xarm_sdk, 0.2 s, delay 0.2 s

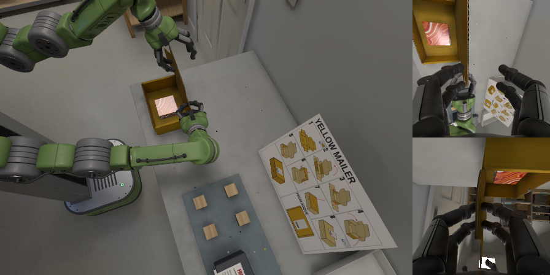R 647 -124 171, 9 86 -50, -99 4 -10, 0, tips 18 -10 143, 18 6 142, -18 7 142, -18 -8 143. L 655 -30 334, 38 -12 -92, 92 6 38, 58, tips 18 37 146, 18 -37 146, -18 -37 147, -18 37 147. Base. Camera 554 -523 885, 15 34 -93, 94 -33 3
right.set_servo_cartesian([646.7, -123.6, 171.3, -168.8, 59.6, -82.7])
right.set_gripper_position(1)
right.move_thumb(18.3, -9.8, 143.0)
right.move_index(18.4, 6.4, 142.1)
right.move_middle(-18.4, 6.6, 141.8)
right.move_ring(-18.4, -8.5, 143.0)
left.set_servo_cartesian([654.9, -29.7, 334.3, 157.7, 7.6, 90.6])
left.set_gripper_position(392)
left.move_thumb(18.2, 37.2, 146.5)
left.move_index(18.4, -36.9, 146.3)
left.move_middle(-18.4, -37.2, 146.6)
left.move_ring(-18.4, 37.1, 146.8)
base.move(0.0, 0.0, 0.0)

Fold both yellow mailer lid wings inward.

right.set_servo_cartesian([628.5, -100.3, 168.9, -136.5, 65.0, -49.0])
right.set_gripper_position(16)
right.move_thumb(18.3, -12.5, 144.3)
right.move_index(18.4, 7.2, 143.0)
right.move_middle(-18.4, 8.4, 142.8)
right.move_ring(-18.4, -6.7, 142.3)
left.set_servo_cartesian([654.9, -29.1, 334.4, 157.7, 7.6, 90.6])
left.set_gripper_position(395)
left.move_thumb(18.1, 37.5, 146.5)
left.move_index(18.4, -37.2, 146.3)
left.move_middle(-18.4, -37.1, 146.3)
left.move_ring(-18.4, 37.1, 146.7)
